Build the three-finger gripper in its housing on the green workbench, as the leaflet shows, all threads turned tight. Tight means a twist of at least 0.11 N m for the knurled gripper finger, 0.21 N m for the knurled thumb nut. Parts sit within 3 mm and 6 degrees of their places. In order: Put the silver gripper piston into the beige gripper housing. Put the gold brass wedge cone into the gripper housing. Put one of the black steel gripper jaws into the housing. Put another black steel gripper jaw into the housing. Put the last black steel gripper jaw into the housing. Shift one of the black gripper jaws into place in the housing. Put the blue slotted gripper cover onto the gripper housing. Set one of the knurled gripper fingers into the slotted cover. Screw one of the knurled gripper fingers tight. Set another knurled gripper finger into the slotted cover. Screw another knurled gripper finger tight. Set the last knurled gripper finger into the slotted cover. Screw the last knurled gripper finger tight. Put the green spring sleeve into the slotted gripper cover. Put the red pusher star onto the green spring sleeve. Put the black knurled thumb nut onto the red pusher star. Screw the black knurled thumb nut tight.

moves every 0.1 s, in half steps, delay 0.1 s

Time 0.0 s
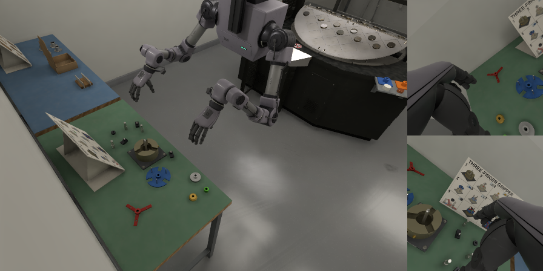C547 R432719535500600500427500432096t515488623i526605624m505606625r484606622l460602603e481699621 L512700448500600500573500568096t515512623i526395624m505394625r484394622l460398603e591701483

hold
R500494500 L500494500
R500482500e500482500 L500482500e500482500
R500470500e502468500 L500470500e502468502
R498468500e502464500 L500468500e502464502
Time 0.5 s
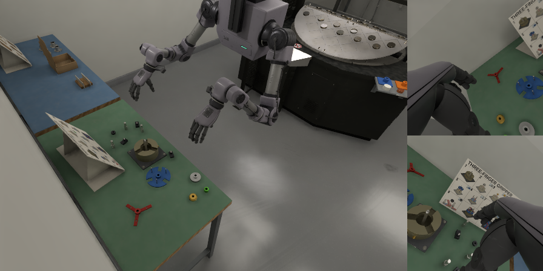C547 R432716535500600500427500432096t515488623i526605624m505606625r484606622l460602603e480698621 L512697448500600500573500568096t515512623i526395624m505394625r484394622l460398603e591699483

R500480500e502476500 L500480500e500476502
L500492500
hold
hold
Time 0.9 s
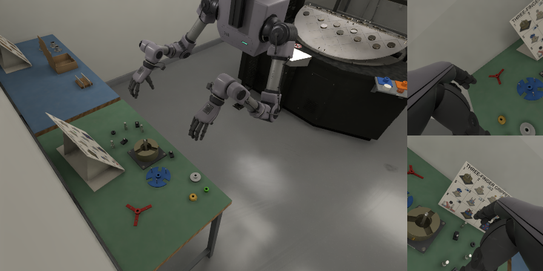C547 R432712535500600500427500432096t515488623i526605624m505606625r484606622l460602603e481693621 L512693448500600500573500568096t515512623i526395624m505394625r484394622l460398603e591694483

hold
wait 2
Rr501494501l500499500
Rr503467498l504482506
Rr505439474l510452499
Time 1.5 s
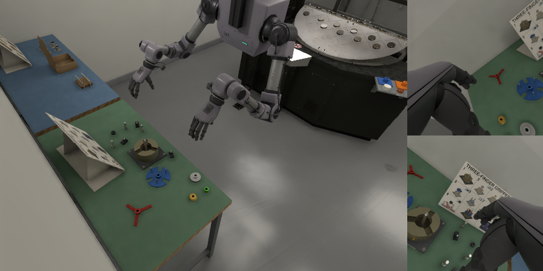C547 R432712535500600500427500432096t515488623i526605624m505606625r484601622l461600604e481693621 L512693448500600500573500568096t515512623i526395624m505394625r484394622l460398603e591694483

Rr504446453l512439473
Rr501472451l508459454
Rr500494471l502486460
hold
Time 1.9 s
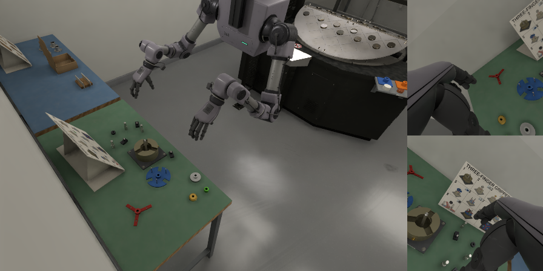C547 R432712535500600500427500432096t515488623i526605624m505606625r489540573l473537571e481693621 L512693448500600500573500568096t515512623i526395624m505394625r484394622l460398603e591694483

Rr500500496l500501494
Rt500503501i500497501m500497500l500500498 L510500499
Rt500506501i499494501m500493500 L530500497
Rt500509501i499491501m500491500 L555500496
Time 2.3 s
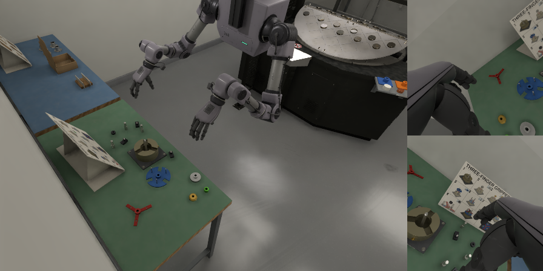C547 R432712535500600500427500432096t515489623i526604625m505605625r489540566l473538560e481693621 L514693448500600500573500568096t515512623i526395624m505394625r484394622l460398603e593694483

Rt500510501i499490500m500490500 L575500494
Rt500510500i499490500m500490500 L579500493
Rt500511500i499490500m500489500 L565500493
Rt500511500i499490500m500489500 L541500497
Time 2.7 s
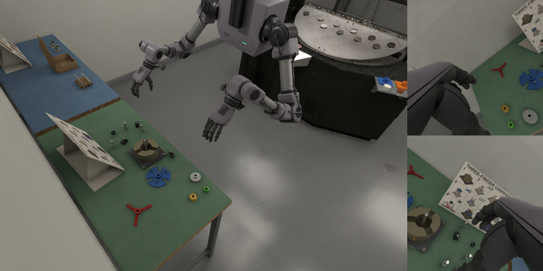C547 R432712535500600500427500432073t515502625i524590626m505592625r489540566l473538559e481693621 L529693447500600499573500568096t515512623i526395624m505394625r484394622l460398603e614687474

Rt500511500i499490500m500489500 L518500500
Rt500511500i499490500m500489500 L504500500
Rt500510500i499494500m500495500
Rt500502500i500495500m500495500
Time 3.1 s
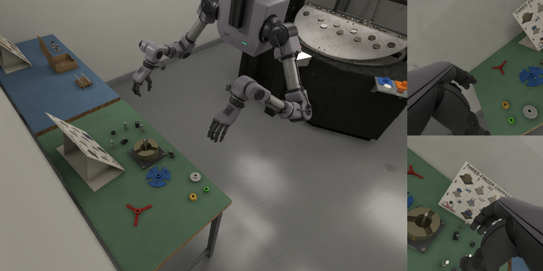C547 R432712535500600500427500432046t515516625i523577626m505577625r489540566l473538559e481693621 L532693447500600500573500568096t515512623i526395624m505394625r484394622l460398603e622682471

Rt500502500i500496500m500496500
Rt500502499i500497499m500498499
Rt500500499i500499500m500499500
R504500498498500498500t499500500
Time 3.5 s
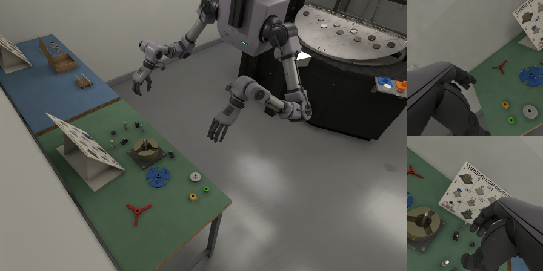C547 R432712535500600500427500432038t515520624i523573625m505574625r489540566l473538559e481693621 L532693447500600500573500568096t515512623i526395624m505394625r484394622l460398603e622682471

R511502495495502493500t500508499i500496499m500496499r500500499l500500499
R519504490491502487500t500500501i500499500m500499500r500501500l500500501
R528506485488502483500t500500501i500501500r500500501l500500501
R536504482485504476500r500500501
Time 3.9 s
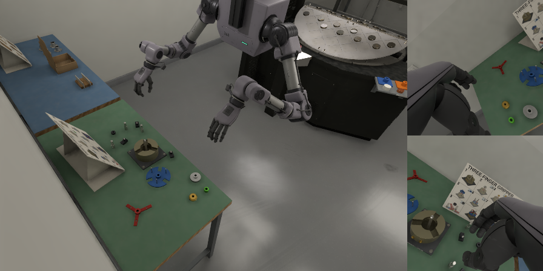C547 R435713534506600495426502432035t515522624i523571625m505572625r489540566l473538560e481693622 L532693447500600500573500568096t515512623i526395624m505394625r484394622l460398603e622682471

R544504481481506470500
R551502478478508463500
R555498476475510457500t500500499
R561490475473514451500
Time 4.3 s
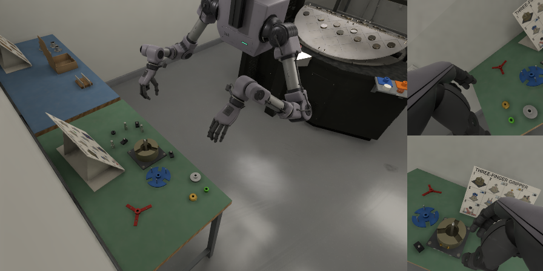C547 R446713528529593480424510435037t515521625i523573625m505573625r489540566l473538560e483694622 L532693447500600500573500568096t515512623i526395624m505394625r484394622l460398603e622682471

R563484477474516445500
R561476477473516439500l500500499
R557468478472518430500
R552458482472522424500
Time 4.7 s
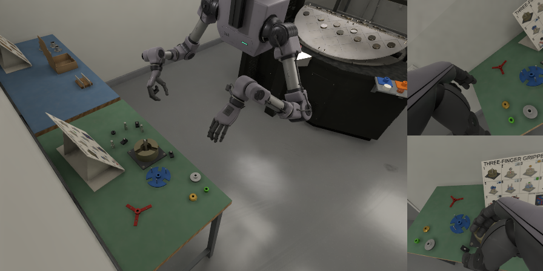C547 R461708522560567457425530441037t515521624i523573625m505573625r489540566l473538560e487695624 L532693447500600500573500568096t515512623i526395624m505394625r484394622l460398603e622682471

R544450487473524418500
R533446494474524410500
R516442500477524405500
R498436504477526399500
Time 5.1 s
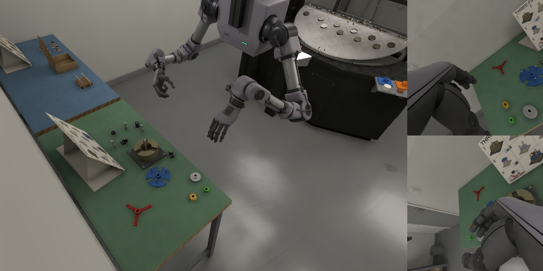C547 R470695519576511436444561444037t515521624i523573625m505573625r489540566l473538559e493697626 L532693447500600500573500568096t515512623i526395624m505394625r484394622l460398603e622682471

R470428503469532398500
R436418499461546403500
R409422504459556417500
R391434518461562419500
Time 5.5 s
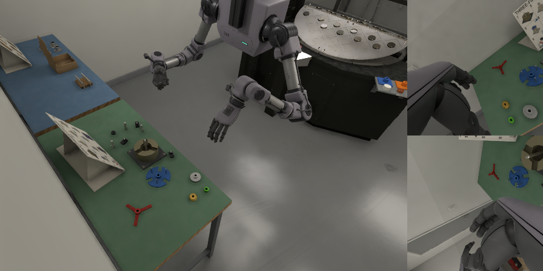C547 R459676519541448425478574437037t515521624i523573625m505573625r489540566l473538559e500699628 L532693447500600500573500568096t515512623i526395624m505394625r484394622l460398603e622682470

R385462537463562417500
R385490555464560411500
R390522568464558407500
R398552579464558405500
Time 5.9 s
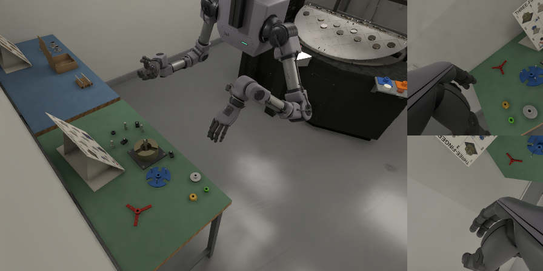C547 R432669529468426440492565424037t515521624i523573625m505573625r489540566l473538559e508700628 L532693447500600500573500568096t515512623i526395624m505394625r484394622l460398603e622682470

R416582585466554406500
R438606586469552404500
R465624581473550404500
R486632571472546406500
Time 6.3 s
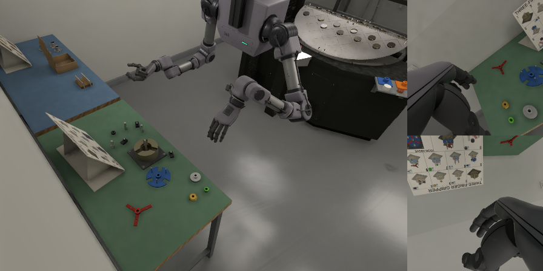C547 R413689548410462480501546411037t515521624i523573625m505573625r489540566l473538559e519702627 L532693447500600500573500568096t515512623i526395624m505394625r484394622l460398603e622682470

R496632556472542408500
R503626530470536408500
R516608502470530412500
R532598484471524414500
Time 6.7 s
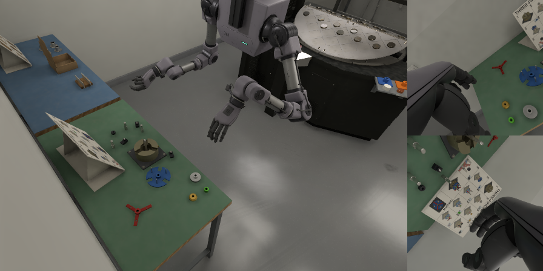C547 R413720559404528508499525403037t515521624i523573625m505573625r489540566l473538559e523702625 L532693447500600500573500568096t515512623i526395624m505394625r484394622l460398603e622682471

R548584471477516421500
R558570464480510425500
R567556459482506428500
R569542458485502434500
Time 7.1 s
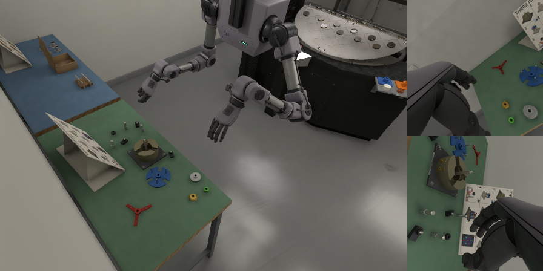C547 R425739553436577509497509400037t515521624i523573625m505573625r489540566l473538559e520704618 L532693447500600500573500568096t515512623i526395624m505394625r484394622l460398603e622682471

R569528460489500440500
R567516463492496447500
R560506469493494455500
R553502474494494461500
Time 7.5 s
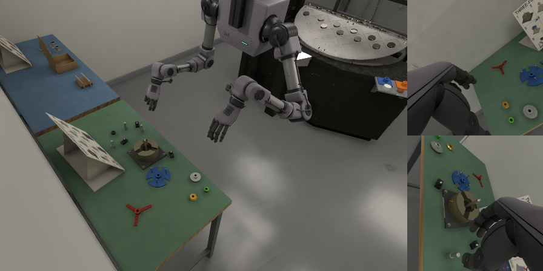C547 R441746544473596502500502400037t515521624i523573625m505573625r489540566l473538559e517704614 L532693447500600500573500568096t515512623i526395624m505394625r484394622l460398603e622682471

R547498477496494467500
R534496484497494475500
R525496489498496482500
R517498494499498488500
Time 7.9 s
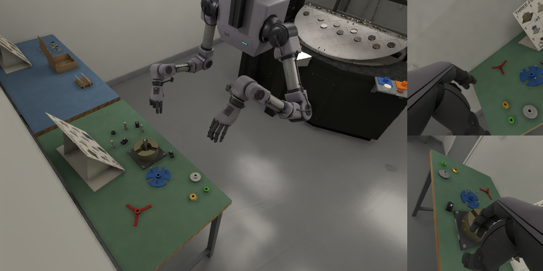C547 R452745539495600498505498400037t515521624i523573625m505573625r489540566l473538559e515704611 L532693447500600500573500568096t515512623i526395624m505394625r484394622l460398603e622682471

R508498497499498492500
hold
hold
R500500500
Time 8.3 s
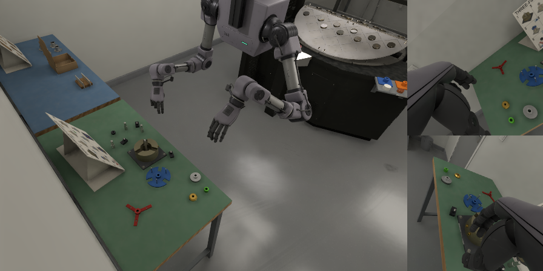C547 R453745538501600497505497400037t515521624i523573625m505573625r489540566l473538559e514704611 L532693447500600500573500568096t515512623i526395624m505394625r484394622l460398603e622682471

hold
R500508500
R500528500
R500550500
R500566500
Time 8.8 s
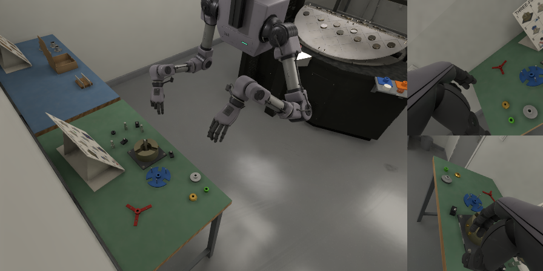C547 R453748538500600497506497400037t515521624i523573625m505573625r489540566l473538559e514704611 L532693447500600500573500568096t515512623i526395624m505394625r484394622l460398603e622682471

R500576500
R500578500
R500576500
R502576500
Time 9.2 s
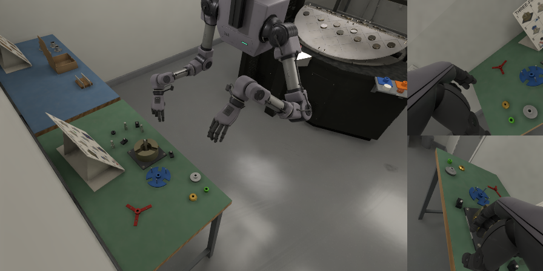C547 R453763538501600497506497400037t515521624i523573625m505573625r489540566l473538559e514704609 L532693447500600500573500568096t515512623i526395624m505394625r484394622l460398603e622682471

R500568500
R500558500
R500540500
R500520500
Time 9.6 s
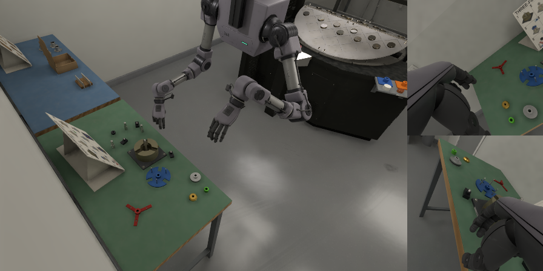C547 R453778538501600497506497400037t515521624i523573625m505573625r489540566l473538559e512704606 L532693447500600500573500568096t515512623i526395624m505394625r484394622l460398603e622682471

hold
hold
hold
B501502502
B503509508
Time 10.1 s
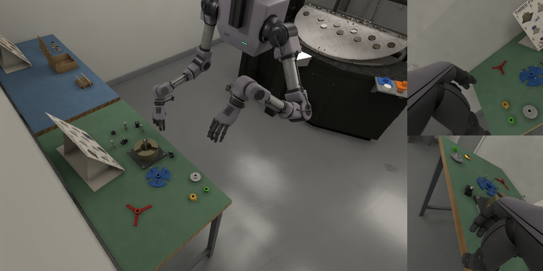C547 R453781538500600497506497400037t515521624i523573625m505573625r489540566l473538559e511704605 L532693447500600500573500568096t515512623i526395624m505394625r484394622l460398603e622682471

B506521517
B509534527
B512545535
B514553542
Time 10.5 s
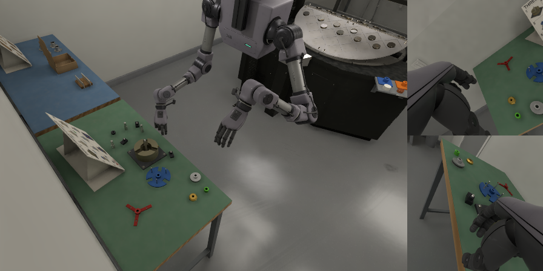C547 R459781526501600497510497401037t515521624i523573625m505573625r489540566l473538559e514704595 L542693438500600500570500572096t515512623i526395624m505394625r484394622l460398603e631682466

B515559547
B515562549
B515561548
B515557546
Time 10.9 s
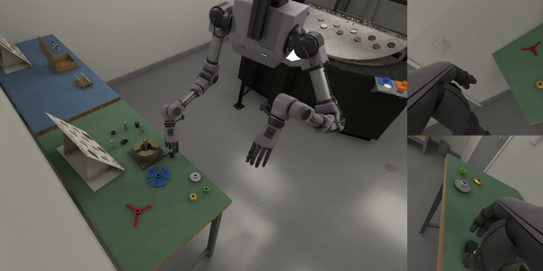C547 R479781489501600497524497403037t515521624i523573625m505573625r489540566l473538559e524704565 L574693413500600500559500580096t515512623i526395624m505394625r484394622l460398603e658682453

B513551541
B511543535
B509532526
B506520517
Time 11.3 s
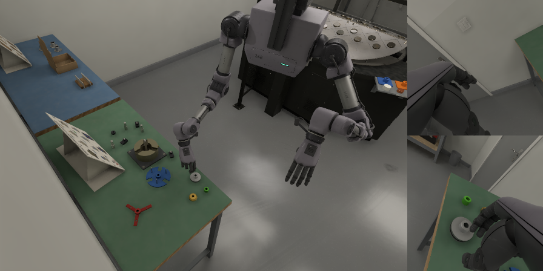C547 R502781458501600498536497407037t515521624i523573625m505573625r489540566l473538559e537704540 L605693395500600500549500587096t515512623i526395624m505394625r484394622l460398603e684681445

B502508507
hold
hold
hold
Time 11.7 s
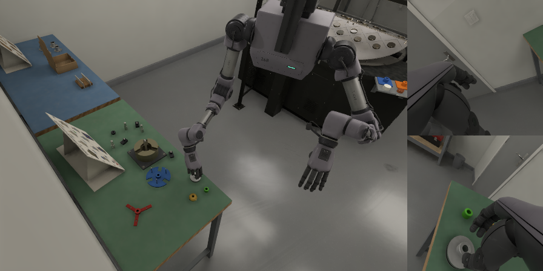C547 R508781452501600498539498408037t515521624i523573625m505573625r489540566l473538559e540704534 L613693392500600500546500589096t515512623i526395624m505394625r484394622l460398603e690682444

hold
hold
R502520498
R502538496
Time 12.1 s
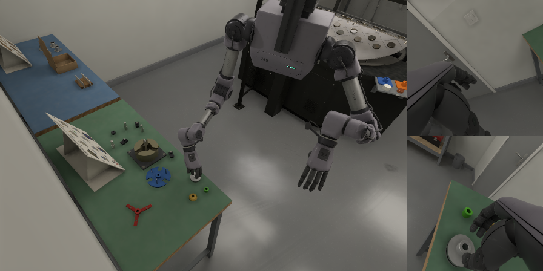C547 R508781452501600498539497408037t515521624i523573625m505573625r489540566l473538559e540704534 L613693392500600500546500589096t515512623i526395624m505394625r484394622l460398603e690682444

R502540496
R500528498
R500516500
hold
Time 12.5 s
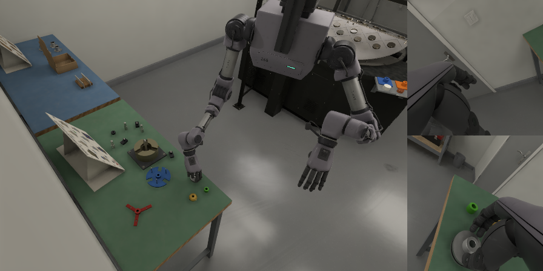C547 R508788451501600498539497408037t515521624i523573625m505573625r489540566l473538559e539704530 L613693392500600500546500589096t515512623i526395624m505394625r484394622l460398603e690682444

R502506502
hold
Ri500498500m500499500
R502502500t500504501i500495500m500495500
R502500500
Ri500495500m500495500
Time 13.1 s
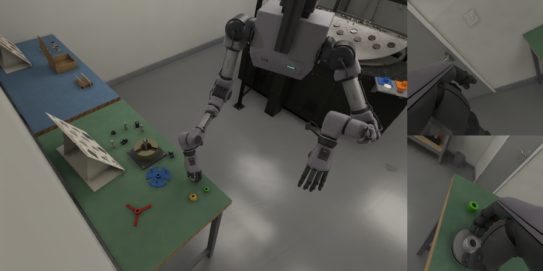C547 R508788451501600498539498408035t515521624i523571625m505571625r489540566l473538559e539704530 L613693392500600500546500589096t515512623i526395624m505394625r484394622l460398603e690682444

Rt500506500i500495500m500495500
R502502500t500507499i500495500m500495500
Rt500507499i500495500m500495500
Rt500506500i500495500m500495500
